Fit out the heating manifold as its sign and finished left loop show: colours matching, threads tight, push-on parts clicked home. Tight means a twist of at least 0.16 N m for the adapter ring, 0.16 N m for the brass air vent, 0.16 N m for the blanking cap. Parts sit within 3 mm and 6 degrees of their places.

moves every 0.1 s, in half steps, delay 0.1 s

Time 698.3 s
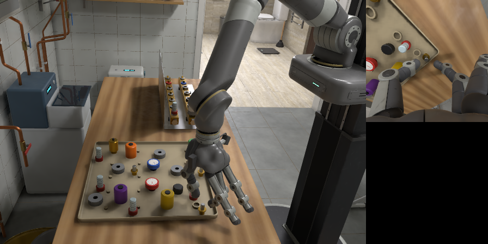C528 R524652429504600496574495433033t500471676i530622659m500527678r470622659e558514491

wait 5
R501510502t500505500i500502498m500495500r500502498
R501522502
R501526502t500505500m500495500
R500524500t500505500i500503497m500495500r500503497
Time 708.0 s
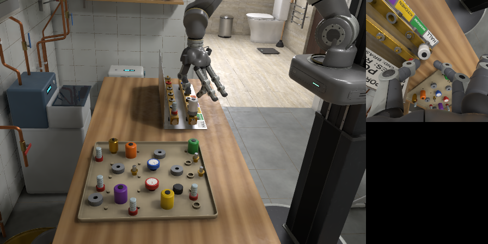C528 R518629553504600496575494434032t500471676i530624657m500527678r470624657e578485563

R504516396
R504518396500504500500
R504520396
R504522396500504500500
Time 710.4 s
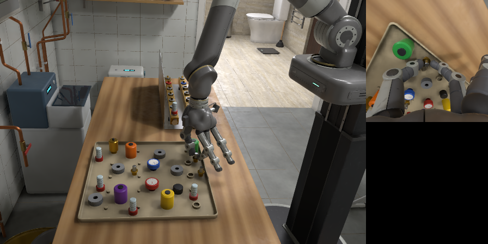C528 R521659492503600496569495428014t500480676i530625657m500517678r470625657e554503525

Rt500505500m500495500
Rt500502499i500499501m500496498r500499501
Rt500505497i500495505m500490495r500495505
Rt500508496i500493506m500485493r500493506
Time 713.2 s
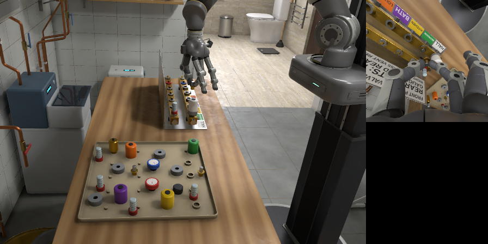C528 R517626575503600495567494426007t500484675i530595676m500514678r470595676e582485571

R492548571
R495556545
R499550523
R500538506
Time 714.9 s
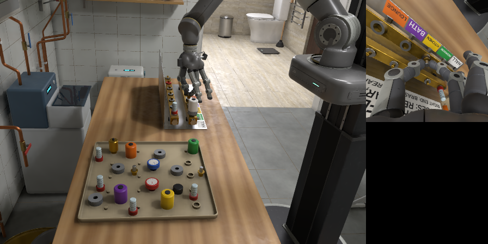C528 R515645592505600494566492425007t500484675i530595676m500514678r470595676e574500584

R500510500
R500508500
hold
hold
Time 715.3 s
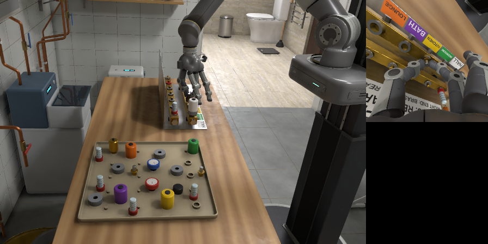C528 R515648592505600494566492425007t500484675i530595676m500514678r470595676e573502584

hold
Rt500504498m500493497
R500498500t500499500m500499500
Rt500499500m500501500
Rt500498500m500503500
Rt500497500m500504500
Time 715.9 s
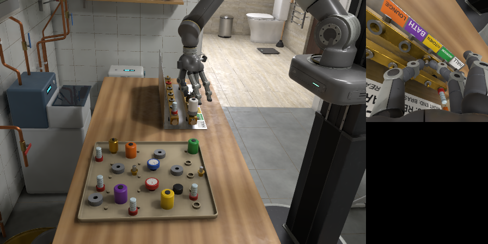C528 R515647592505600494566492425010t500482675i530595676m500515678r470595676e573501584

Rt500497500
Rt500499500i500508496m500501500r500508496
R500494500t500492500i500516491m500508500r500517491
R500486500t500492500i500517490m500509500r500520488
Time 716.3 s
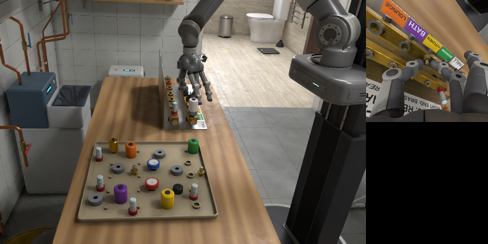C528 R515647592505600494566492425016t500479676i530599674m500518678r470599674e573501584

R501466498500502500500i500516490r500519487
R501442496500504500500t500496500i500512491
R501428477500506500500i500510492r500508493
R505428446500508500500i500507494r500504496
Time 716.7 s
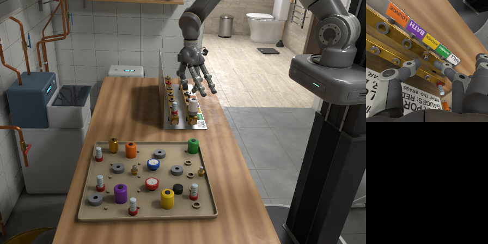C528 R515638591504600494564493424032t500472676i530618662m500527678r470621661e576497582

R506444417502508499500r500503497
R506464400502508499500
R508482393500508500500i500501499
R508496393499510498500r500501499
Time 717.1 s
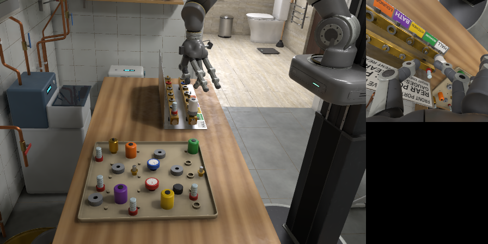C528 R517627572503600495559494420033t500471676i530624657m500527678r470624658e581486571

R508502393499510498500
R509506391500508500500
R508508389498508501500
R508508389498508501500
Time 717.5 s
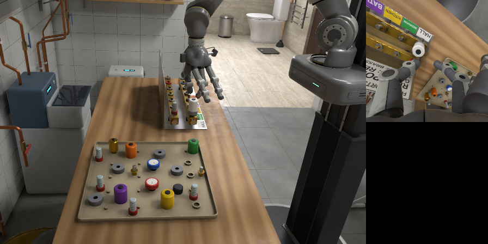C528 R519628548503600495553494416033t500471676i530624657m500527678r470625657e580483560

R507508391500508500500
R510508393500508500500
R509506391500508500500
R507506391500508500500
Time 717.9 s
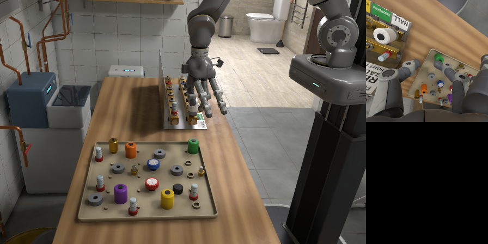C528 R521630524503600495547494412033t500471676i530624657m500527678r470625657e576482548

R507508391498508501500
R507510391498508501500
R510514393500508500500e484512434
R510518393500508500500e483516430
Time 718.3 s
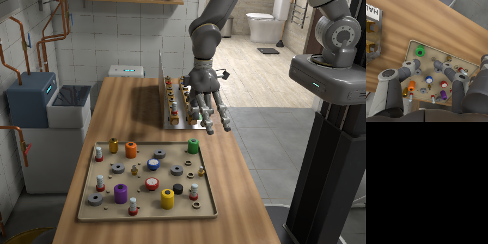C528 R522632500503600495542494409033t500471676i530624657m500527678r470625657e573483536

R508528395500508500500
R506542402498508501500
R505556419498508501500
R504568444501508502500
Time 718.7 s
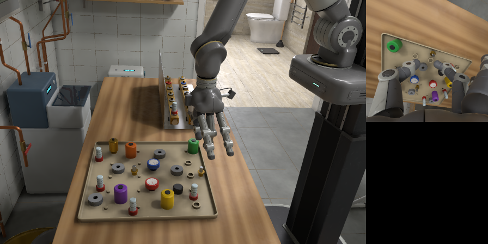C528 R524639478503600495535494407033t500471676i530624657m500527678r470625657e568489520

R503564470
R501550489498504501500
R500530500498502501500
hold
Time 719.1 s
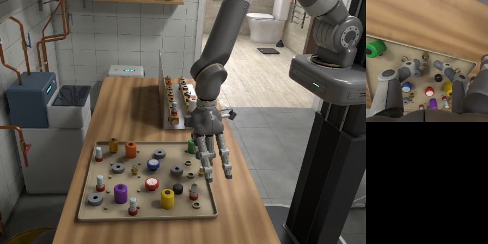C528 R525652472502600495531495405033t500471676i530624657m500527678r470625657e561498511

hold
hold
hold
hold
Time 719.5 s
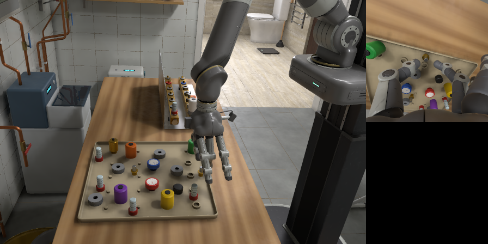C528 R525652472502600495532495405033t500471676i530624657m500527678r470625657e561499511

R500512500t500504500m500495500
R500522500
R499526502t500504500m500495500
R498524501t500504500m500495500
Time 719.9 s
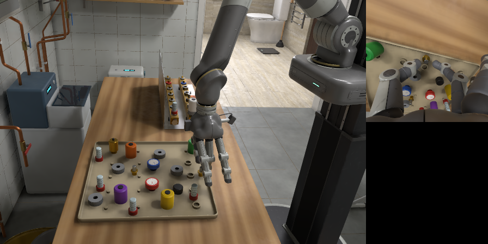C528 R525656472502600495532495405026t500474676i530624657m500523678r470625657e560501510

R500518500t500504500m500495500
R502512499t500504500m500495500
Rt500504500m500495500
Rt500504500m500495500
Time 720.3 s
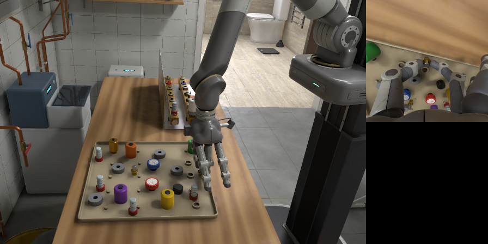C528 R525659472502600495532495405016t500478676i530624657m500518678r470625657e558503509

Rt500504500m500495500
Rt500504501m500494500
Rt500499500m500498499
Rt500503499i500498502m500494497r500498502
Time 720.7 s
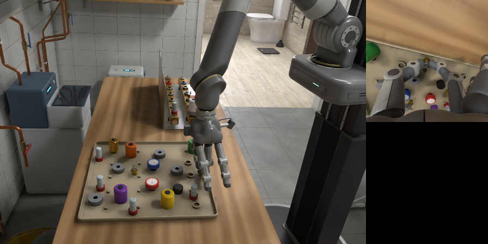C528 R525659472502600495532495405009t500481676i530624657m500513679r470625657e558503509

Rt500507497i500495504m500488495r500494505
R500498500t500510496i500493506m500486494r500493506
R500496500i500492506r500492506
R500488500t500510496i500492506m500486494r500492506
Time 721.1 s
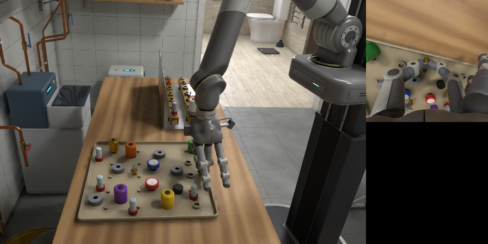C528 R525659472502600495532495405007t500482676i530619661m500512678r470619662e558503509

R501478502i500492506r500492506
R499464517500502500500i500492505r500492505
R499452538i500492505r500492505
R497448566500502500500i500492505r500492505
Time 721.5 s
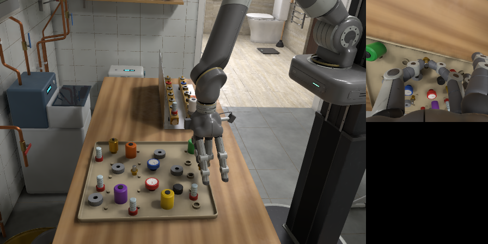C528 R524653475502600495531495405007t500482675i530609668m500512678r470609669e560500511

R495452587i500492505r500492505
R494456598499502498500i500492504r500492504
R494460600499504498500i500492504r500493503
R495464602i500494503r500494503
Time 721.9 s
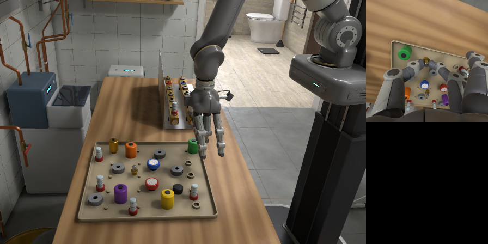C528 R523642494502600495530494405007t500482675i530599674m500512678r470599674e565491525

R495464602502502499500
R494466604502502499500
R495468602500504500500
R494470604
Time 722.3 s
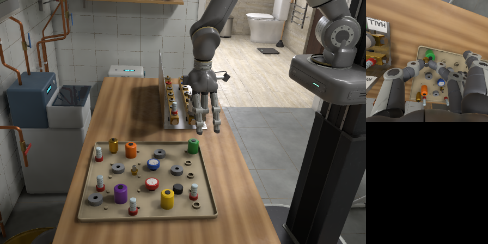C528 R522635516501600495528495404007t500482675i530595676m500512678r470595676e572484539

R492470605502502499500
R494474604502504499500
R492478605
R492480607500502500500
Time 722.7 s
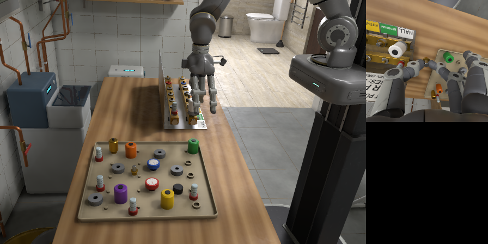C528 R521629539501600495526495403007t500482675i530595676m500512678r470595677e578481551

R492484607499504498500
R490488607
R490490605502502499500
R490494605
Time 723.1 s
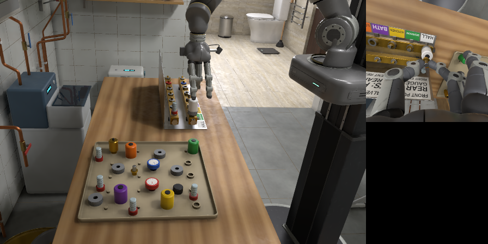C528 R518625563502600494524494403007t500482675i530595676m500512678r470595677e582482562

R490498607502504499500
R489504608500504500500
R487508608
R489520603502502501500e487532541
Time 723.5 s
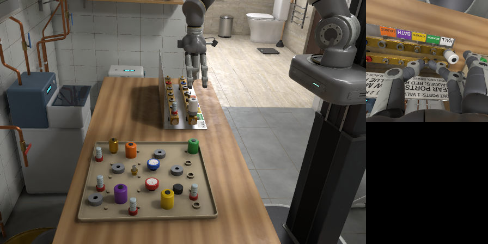C528 R516625587502600494522494403007t500482675i530595676m500512678r470595677e583485572

R491532597502504501500e481538541
R491550576
R495562552500502500500
R497556526
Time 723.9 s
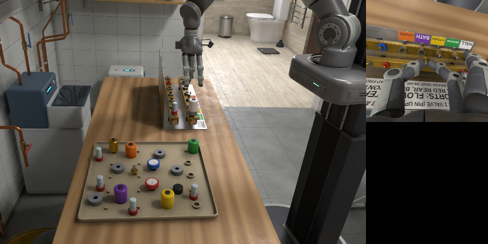C528 R514634606502600494520494402007t500482675i530595676m500512678r470595677e579494582

R498540507
R499520498
hold
hold
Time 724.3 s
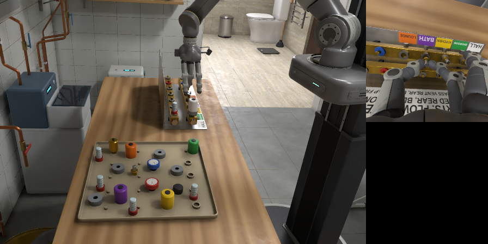C528 R514642608502600494520494402007t500482675i530595676m500512678r470595677e575501586

hold
R499502498
R500506500
R500510500501500502500
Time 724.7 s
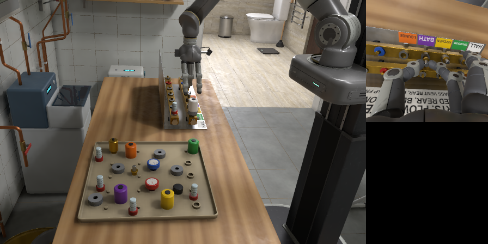C528 R514642608501600495520494402007t500482675i530595676m500512678r470595677e575500586

R498510501
R500510500
R500512500
R500512500
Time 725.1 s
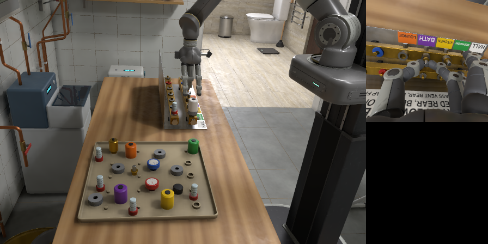C528 R514644608501600495520495402007t500482675i530595676m500512678r470595677e575502587

R500510500
R500510500
R500510500
R500508500
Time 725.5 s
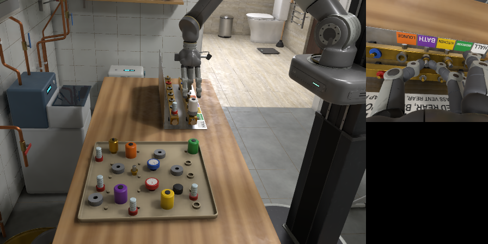C528 R513647608501600495520495402007t500482675i530595676m500512678r470595677e574503587

hold
hold
R502498499t500508497m500489496
Rt500503499m500495498
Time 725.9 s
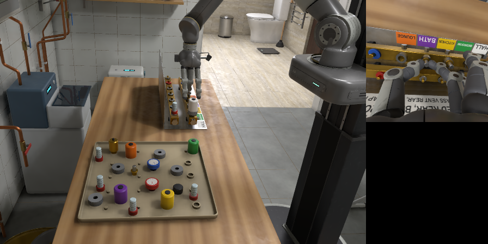C528 R513648608501600495520495402007t500482675i530595676m500512678r470595677e573504588

R500498500t500499500m500501500
Rt500498500m500502500
Rt500497500m500502500
Rt500496500m500503500
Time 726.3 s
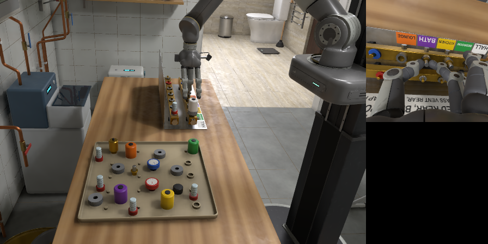C528 R514647608501600495520495402011t500480676i530595676m500514678r470595677e574504588

hold
Rt500499500i500514493m500504500r500514493
R500496500t500497500i500520489m500507500r500517491
R500488500t500493500i500522486m500510500r500521487
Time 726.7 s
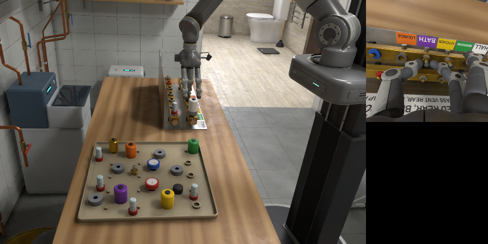C528 R514647608501600495520495402017t500477676i530602673m500518678r470602673e574504588

R500478494i500514490r500517488
R496464478i500510492r500510492
R492452459500498500500i500507494r500505495
R491452430502496499500r500505496
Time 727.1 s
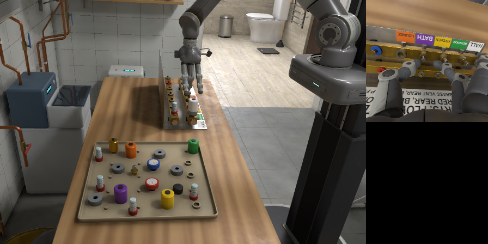C528 R513641605500600495520495402032t500471676i530621660m500527678r470619662e575500585

R491458409499496498500r500503497
R491462400499496498500
R492466402500496500500r500505496
R491470400500496500500
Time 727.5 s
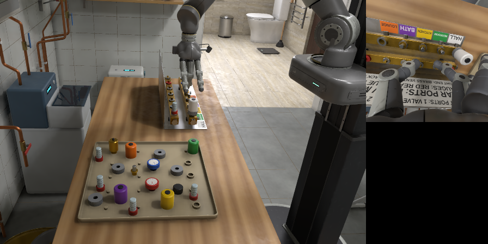C528 R511632585501600495523495403033t500471676i530624657m500527678r470618663e576492575

R490472398499496498500
R488474397499496498500r500505496
R488476397498496501500
R483480396498496501500r500502498
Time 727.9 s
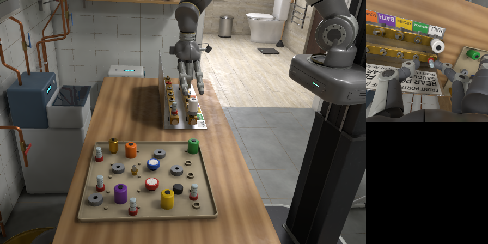C528 R509626563501600496526495403033t500471676i530624657m500527678r470624658e577486564

R479486396500496500500
R475494395499494498500
R471498398
R468502401500496500500
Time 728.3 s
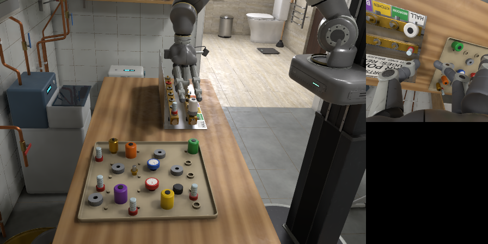C528 R504623540502600495529495404033t500471676i530624657m500527678r470625657e574485554

R466508400
R462514401498496501500
R457518404498494501500
R456522409
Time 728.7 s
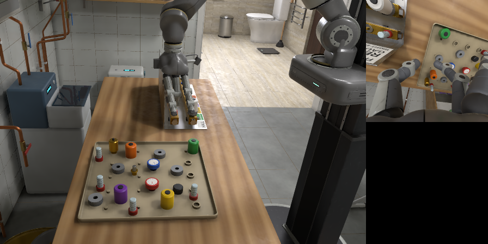C528 R496625518502600495532495405033t500471676i530624657m500527678r470625657e566489544

R454526409501496502500
R453530407501496502500
R452532410498496501500
R451534414498496501500
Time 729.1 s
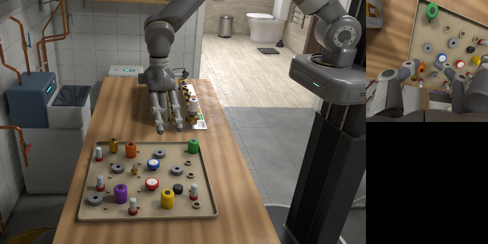C528 R486632497502600496534495406033t500471676i530624657m500527678r470625657e556499533

R453538414499494502500
R455544413
R457548421499496502500
R464554436499496502500
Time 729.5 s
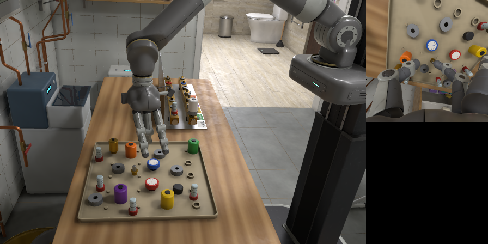C528 R476641479503600496537495407033t500471676i530624657m500527678r470625657e548514522

R473554452
R484546474500498500500
R491532490
R496516499499498502500
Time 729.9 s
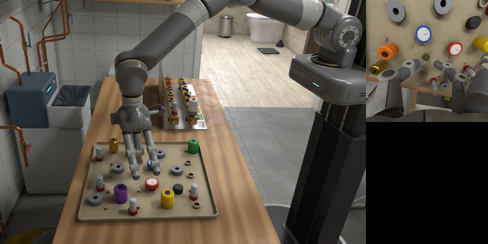C528 R471651469503600496539495408033t500471676i530624657m500527678r470625657e543529514

hold
hold
R502500499
R502504499t500505500m500494500
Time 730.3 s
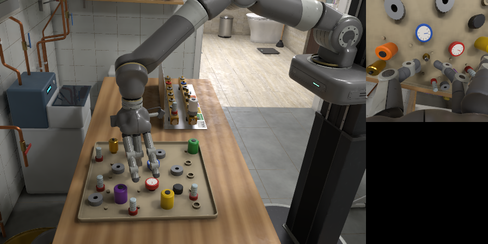C528 R471653469502600495540495408033t500471676i530624657m500527678r470625657e542531513

R502512499
R502522501m500494500
R501526502t500504500m500494499
R501522502t500504500m500494499
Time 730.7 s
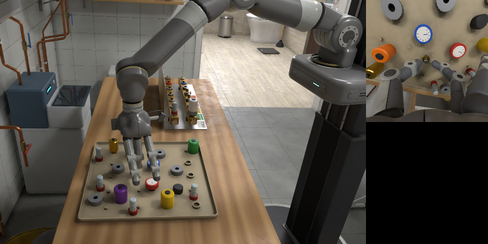C528 R471656469502600495540495408023t500475676i530624657m500521678r470625657e542532513

R500516500t500504500m500495500
R500510500t500504500m500496500
Rt500504500m500496500
Rt500504500m500495500
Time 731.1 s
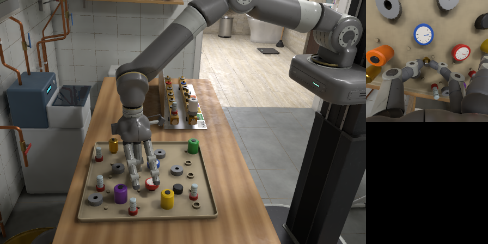C528 R471659469502600495540495408012t500480676i530624657m500515678r470625657e541535513

Rt500504500m500495500
Rt500502499m500497498r500499501
Rt500505498i500495504m500492496r500495504
Rt500508496i500493506m500487493r500493506
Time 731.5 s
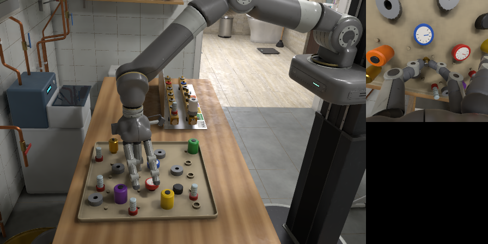C528 R471659470502600495540495408009t500481676i530624657m500513678r470624657e541535513

R501500498i500492506m500486494r500493506
R501498498t500509497i500492506r500492506
R500494500i500492506r500492506
R501486502i500492505r500492506
